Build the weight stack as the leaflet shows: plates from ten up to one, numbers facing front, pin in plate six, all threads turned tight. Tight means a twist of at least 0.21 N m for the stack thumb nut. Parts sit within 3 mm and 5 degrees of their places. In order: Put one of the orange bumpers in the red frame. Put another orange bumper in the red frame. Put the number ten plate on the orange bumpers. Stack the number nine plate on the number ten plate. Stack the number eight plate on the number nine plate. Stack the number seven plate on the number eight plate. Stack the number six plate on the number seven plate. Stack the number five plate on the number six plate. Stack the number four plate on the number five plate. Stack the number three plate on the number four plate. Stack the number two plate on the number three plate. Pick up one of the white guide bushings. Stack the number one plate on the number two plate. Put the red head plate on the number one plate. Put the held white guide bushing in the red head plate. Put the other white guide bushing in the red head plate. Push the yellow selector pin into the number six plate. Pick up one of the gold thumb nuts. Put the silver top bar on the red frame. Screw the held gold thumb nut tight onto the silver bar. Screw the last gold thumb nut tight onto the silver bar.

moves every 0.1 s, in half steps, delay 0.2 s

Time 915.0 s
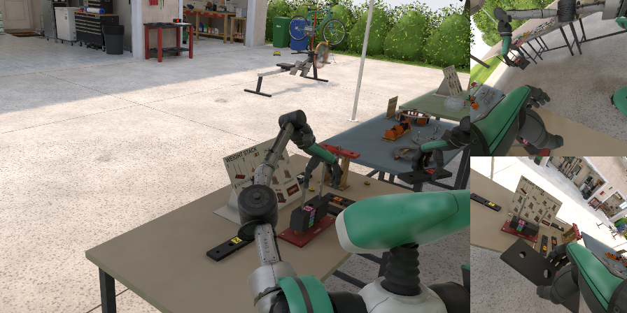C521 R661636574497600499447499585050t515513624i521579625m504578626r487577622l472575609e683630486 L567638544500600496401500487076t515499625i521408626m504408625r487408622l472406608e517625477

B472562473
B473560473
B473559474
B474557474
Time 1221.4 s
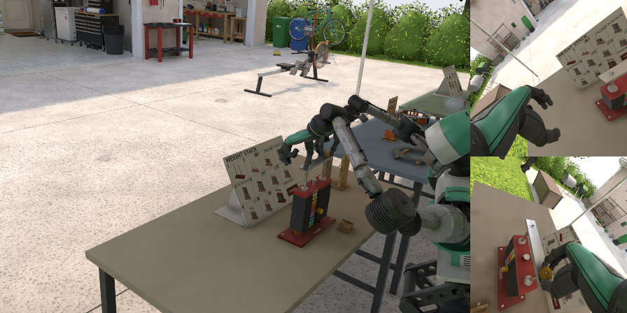C521 R595647642499600500401499485021t512528624i525562626m506565626r490543556l478542551e687633686 L553633571500600501582500443048t515485624i524422626m506422625r490459566l479461560e602628491

Rt503523492
hold
Rt500523492
Rt500514496i498492497m500492497
R502498504t500502500i500499500m500499500
Rt501499500i500501500m500501500
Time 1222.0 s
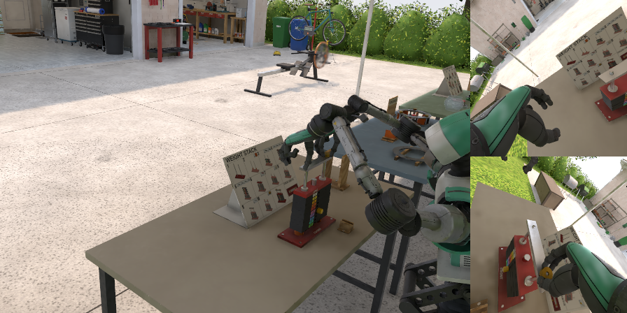C521 R595647642499600500402499482020t521528625i525562626m505565626r490543556l478542551e687633686 L553633571500600501582500443048t515485624i524422626m506422625r490459566l479461560e602628491

Rt501499500i500501500m500501500
Rt500498500i499502500m500502500
Rt500498500i499502500m500502500
Rt498493499i500509499m500507499r500499502l500499502
Rt496492499i500512498m500509499r500499503l500499503
Rt495493500i499511499m501507500r500498507l501498506
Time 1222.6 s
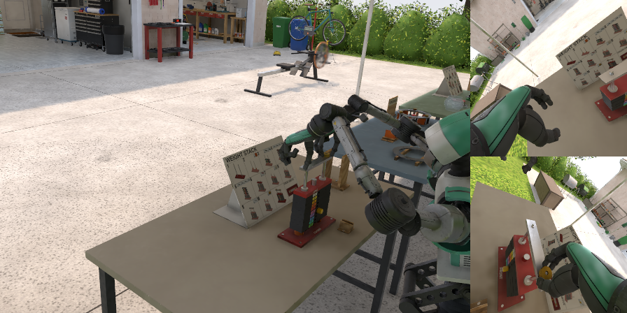C521 R595647642499600500402499483026t522526625i525566626m505567626r490543556l478542551e687633686 L553633571500600501582500443048t515485624i524422626m506422625r490459566l479461560e602628491

Rt496497500i499504500m501503500r500500505l500499503
Rt497507500i499494501m501494500r500499507l501498506
R500500502t498513500i500489501m500488500
Rt499513500i500488500m500488500
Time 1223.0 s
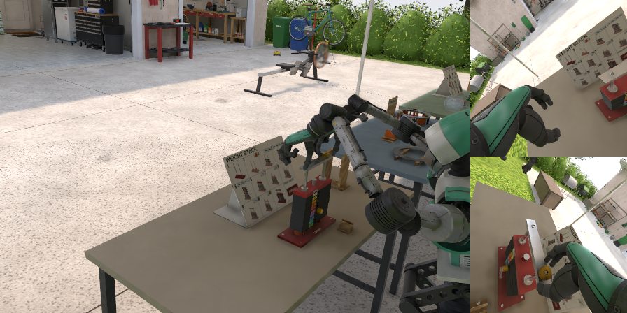C521 R595647642499600500402499483043t517518624i524577625m506576626r490541562l478540556e687633686 L553633571500600501582500443048t515485624i524422626m506422625r490459566l479461560e602628491

R500500502502500498500t500505500i500493500m500495500
Rt501510497i499496499m500497498r500500499l500501499
Rt502524491i498490496m499490494r500500497l501500497
Rt504535484i497484494m499485492
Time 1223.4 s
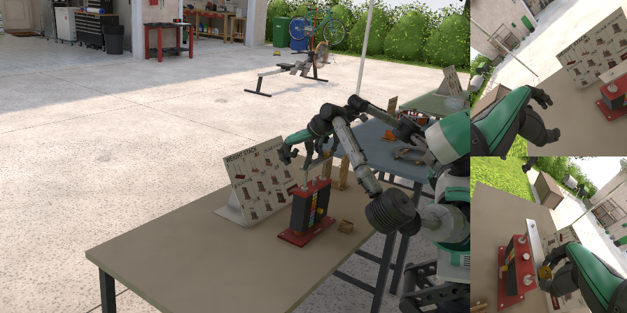C521 R595647642499600500402499482024t515527625i524567626m506566626r490540566l479539560e687633686 L554633571500600501582500443048t515485624i524422626m506422625r490459566l479461560e602628491

Rr500500497l501500497
Rt504535485i497481494m500484494r500500497l501500497
hold
Rr500500497l500500498
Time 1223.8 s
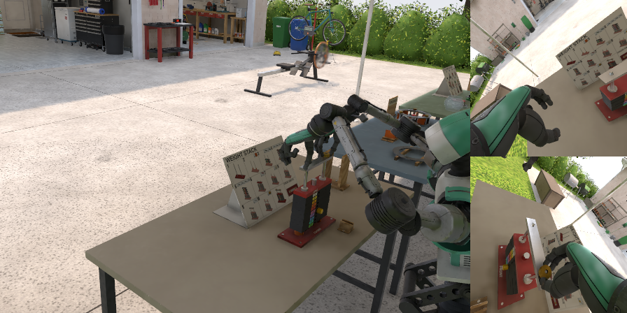C521 R595648643500600501402500482021t515530624i524567625m505564624r490540563l479539557e687633686 L554632571500600501582500443048t515485624i524422626m506422625r490459566l479461560e602628491

Rr500501497l500500498
hold
Rt505533486i498482494m500486494r500501497l500501498
hold
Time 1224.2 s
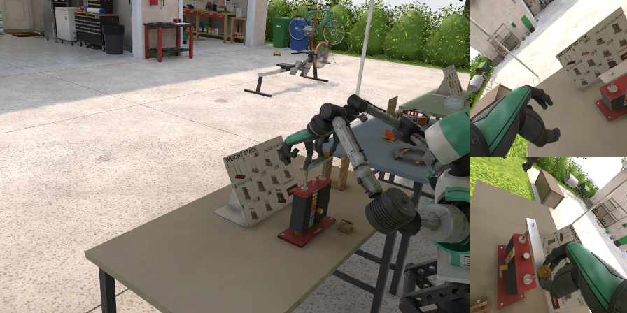C521 R595648643500600501402500482020t515529624i523566625m506564625r490540559l479539554e687633686 L553633571500600501582500443048t515485624i524422626m506422625r490459566l479461560e602628491

hold
R500498498500514502500t504532486i497483494m500487494r499501499l500501499
R500498498500528502500
R500498498500536500500l500501499
R498498498500538500500t506532487r500502499
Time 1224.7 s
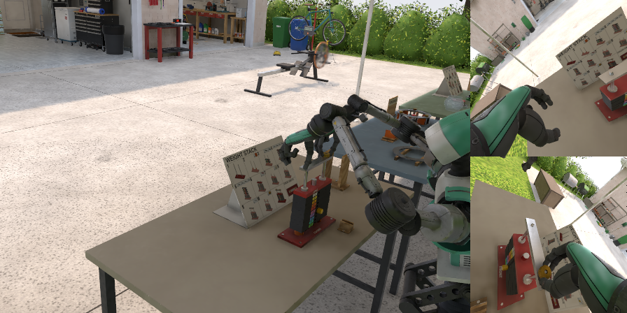C521 R595648643499600501401499485020t514529624i524566625m506564625r490541557l479540552e687633686 L553633571500600501582500443048t515485624i524422626m506422625r490459566l479461560e602628491

R498498500500538500500t508532487l500501500
R498498500500538500500t511532487m499485494e495480492
R500498500500538500500
R500498500500540500500t513532487i498485495m499486494
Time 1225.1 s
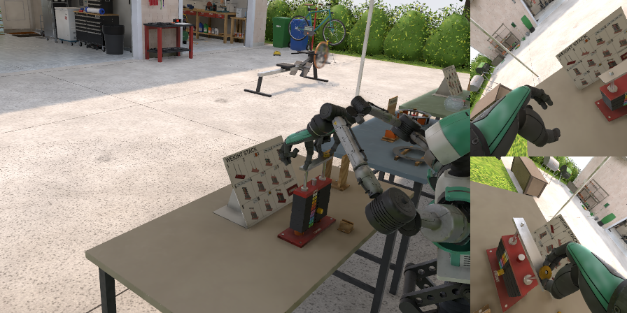C521 R595648642499600501401499510020t509530623i524565625m507564625r490543556l478541551e686631685 L554632571500600501582500443048t515485624i524422626m506422625r490459566l479461560e602628491

R500500502500540500500
R500498504500538500500t513530487i497486495
R500498504500528500500
R500498500500520500500t515530488m499486494
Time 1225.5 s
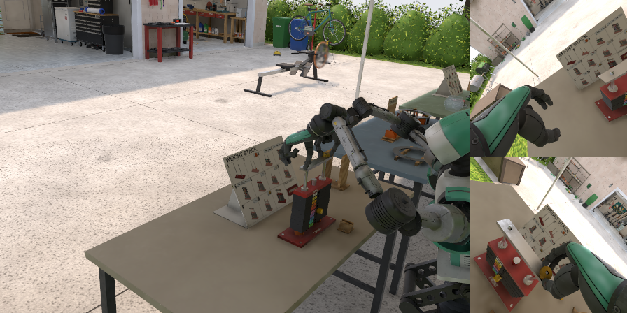C521 R595648642499600500407499536020t509530623i525564625m506565625r490543556l478542551e683627682 L553633571500600501582500443048t515485624i524422626m506422625r490459566l479461560e603628491

R498500496500514500500m499490496
R496500496500512498500
R498498496500512498500m500491496
R498498496500512500500t514529488i497484495
